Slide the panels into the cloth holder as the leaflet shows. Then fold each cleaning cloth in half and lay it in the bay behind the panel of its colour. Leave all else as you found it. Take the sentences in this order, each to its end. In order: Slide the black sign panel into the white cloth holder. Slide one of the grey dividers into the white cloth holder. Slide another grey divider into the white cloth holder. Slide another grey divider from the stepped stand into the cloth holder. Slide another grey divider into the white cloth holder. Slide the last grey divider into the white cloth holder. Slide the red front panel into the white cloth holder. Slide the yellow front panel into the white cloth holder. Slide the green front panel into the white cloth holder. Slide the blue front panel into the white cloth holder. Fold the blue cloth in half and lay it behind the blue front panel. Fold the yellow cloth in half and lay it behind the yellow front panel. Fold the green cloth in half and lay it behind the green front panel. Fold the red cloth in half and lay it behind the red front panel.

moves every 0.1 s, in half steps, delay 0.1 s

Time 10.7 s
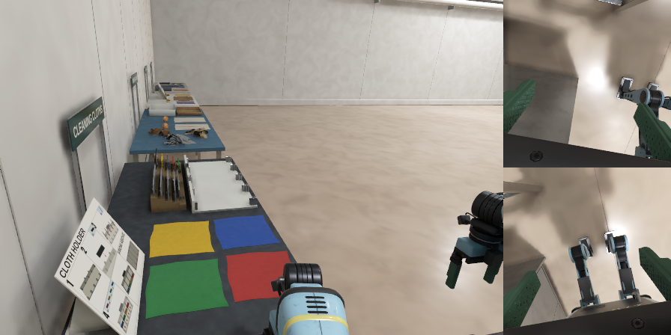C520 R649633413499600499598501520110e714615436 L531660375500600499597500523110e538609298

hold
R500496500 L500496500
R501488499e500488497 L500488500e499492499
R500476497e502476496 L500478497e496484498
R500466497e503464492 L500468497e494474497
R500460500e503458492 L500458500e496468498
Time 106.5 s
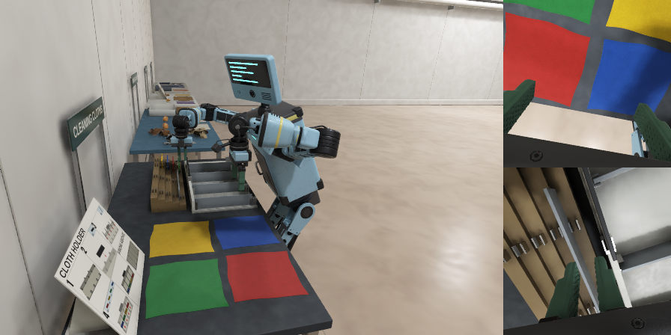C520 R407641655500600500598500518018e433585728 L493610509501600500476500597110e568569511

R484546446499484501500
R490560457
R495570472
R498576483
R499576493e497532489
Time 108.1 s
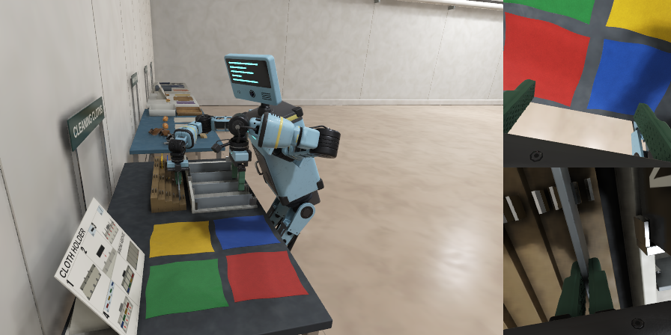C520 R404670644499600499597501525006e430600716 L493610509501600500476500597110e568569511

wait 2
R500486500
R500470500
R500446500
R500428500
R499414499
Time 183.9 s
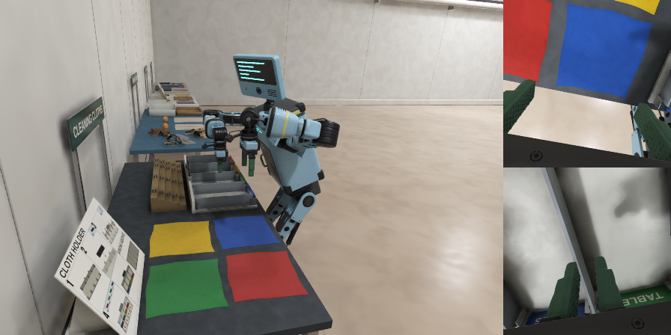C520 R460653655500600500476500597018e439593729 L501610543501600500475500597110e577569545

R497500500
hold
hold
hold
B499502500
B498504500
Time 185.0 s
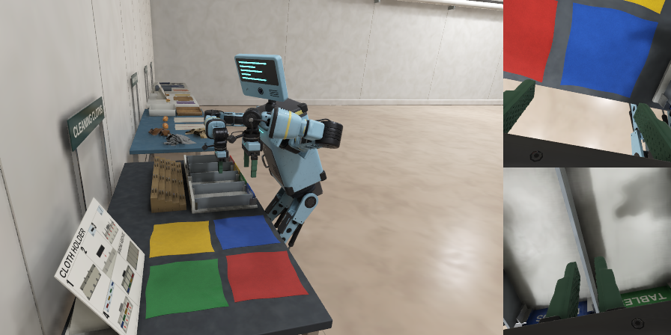C520 R463653650500600500476500597018e443593723 L504610538501600500475500597110e581569539

B492523500
B491525500
B490527500
B489529500
B489531500
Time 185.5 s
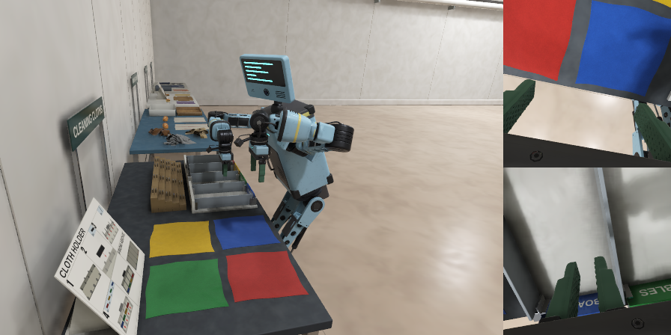C520 R471653638500600500476500597018e452593711 L512610527501600500475500597110e589569527

B488533500
B487535500
B487537501
B487537501
R500500500 B486538500
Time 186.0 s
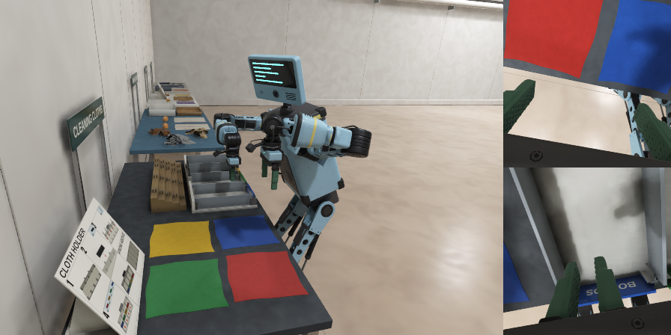C520 R482653621500600500475500597018e463593694 L524610510501600500475500597110e601569510

B486539500
B486539500
B485539500
B485539500
B486538500
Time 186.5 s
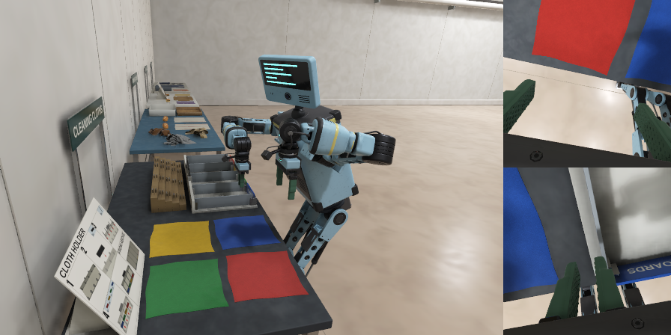C520 R495653603500600500475500597018e476593675 L537610491501600500475500597110e614569491

B487537500
B487537500
B487536500
B487534500
B488532500
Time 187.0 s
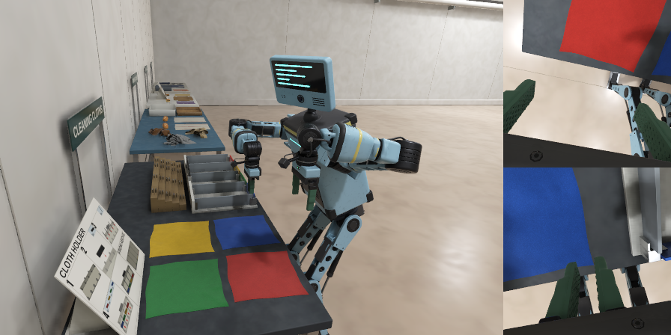C520 R509653583500600500475500597018e488593657 L550610471501600500475500597110e626569473

B489530500
B490528500
B491526500
B491524500
B492521500
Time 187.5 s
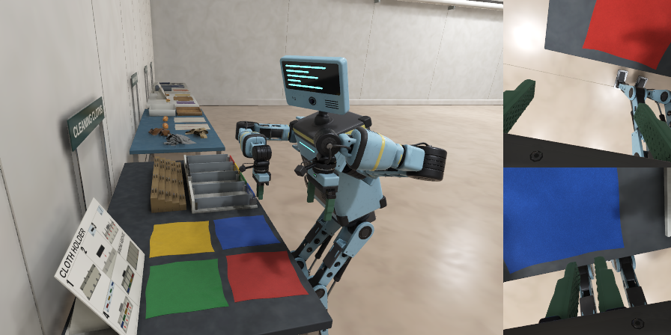C520 R517653571500600500475500597018e497593644 L559610459501600500475500597110e635569460

B493518501
B495515501
B496512500
B497509499
B498506500
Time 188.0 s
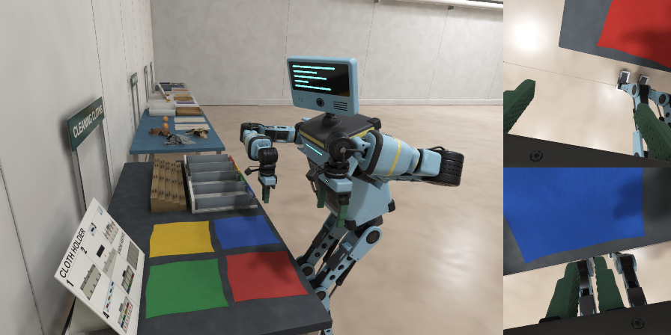C520 R522653563500600500475500597018e502593637 L564610452501600500475500597110e640569453

hold
hold
hold
hold
L500502500501500501500
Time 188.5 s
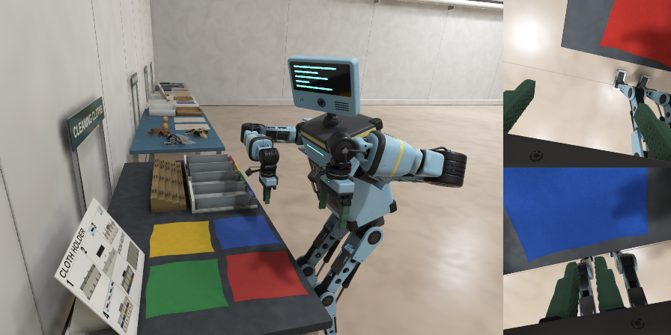C520 R522653563500600500475500597018e502593637 L564610451501600500475500597110e640569453

L497506503504502502500
L491510508508504503500
L488514514510504504500
L485518517514504506500e495532489
L481522521518506508500e491542484
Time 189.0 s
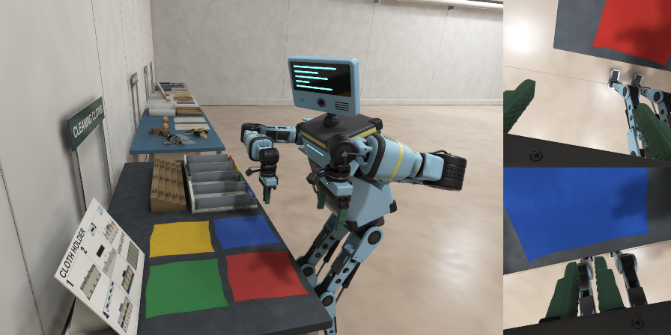C520 R523653562500600500475500597018e502593637 L563612453498600507478493597110e639573451

L475524526520510509500e488546484
L471524533524512511500e485550484
L466526540527512511500e479556484
L462524547527514513500e475558485
L456524555531516515500e469562485
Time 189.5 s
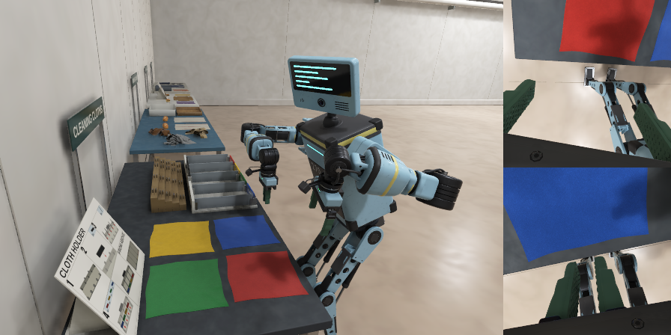C520 R523653562500600500475500597018e502593637 L554620464490594532491467594110e634588447

L453516564532518516500
L449512574534522515500
L447506581534524515500e439572494
L444502586534526515500e435562498
L445494593534526515500e426556504
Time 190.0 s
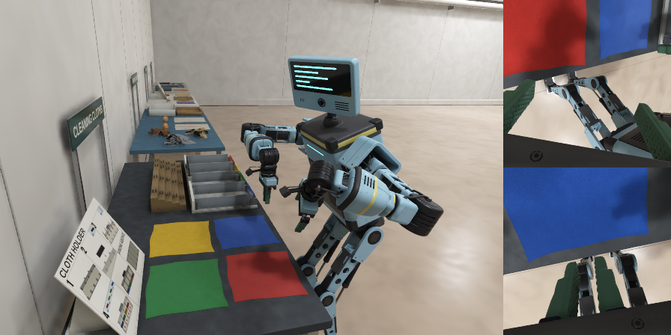C520 R523653562500600500475500597018e502593637 L541622482487580559513442581110e619606445

L447492598532526514500e421556509
L445490596529524511500e415548515
L444494595524520505500e407542522
L440502593517516498500e403536529
L434516590510510490500e401526536
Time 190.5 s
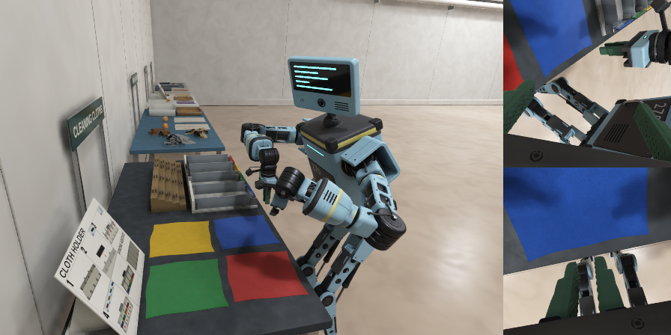C520 R523653562500600500475500597018e502593637 L525621511499559580534425556110e594618450

L430532586503504483500e401518541
L429546582492498477500e404510547
L426558579482492473500e404502553
L426568573474488472500e409494556
L430578566467484474500e415488559
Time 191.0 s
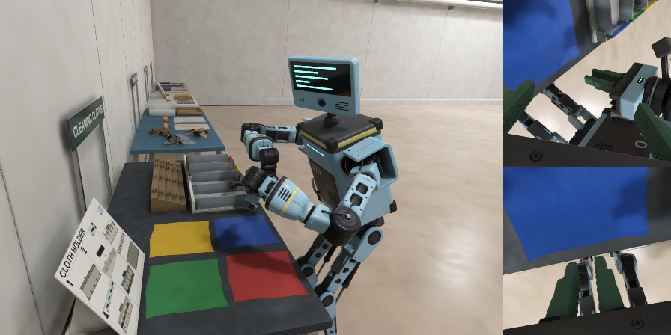C520 R523653562500600500475500597018e502593637 L507632532510564576519424562110e567620464

L438576556461482476500e423482562
L444572548457480480500e430478563
L447568540455480488500e436474563
L451560530456480492500e445472561
L454550521458480496500e450468558
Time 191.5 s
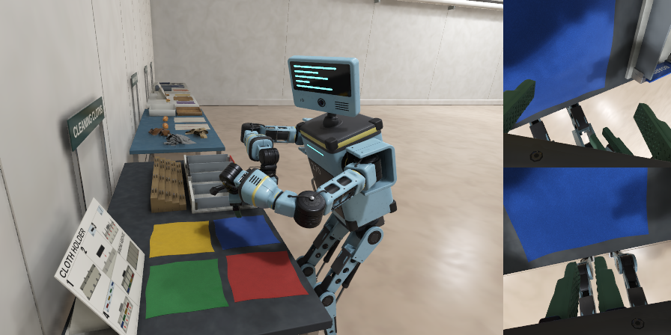C520 R523653562500600500475500597018e502593637 L491652546513586549495451587110e549614482

L459540514459482500500
L463532508462484503500
L465522503464486506500
L467516501469486508500e475472543
L472510499474488508500e481472535
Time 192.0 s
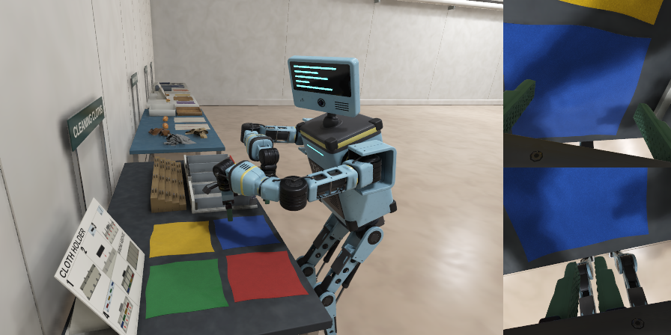C520 R523653562500600500475500597018e502593637 L480661549506599514480487597110e540607496

L477506497479490507500
L482504498483494505500
L487500498489496505500
L493500498493498504500
hold
